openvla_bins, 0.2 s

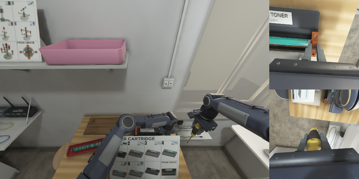R 356 233 559, 0 81 59, -22 -58 79, 32. L 235 371 768, 0 81 59, 100 0 0, 13. Base. Camera 821, 0 -81 -59

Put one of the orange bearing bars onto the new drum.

128 128 128 128 128 128 0 129 128 129 128 128 128 18 128 128 128
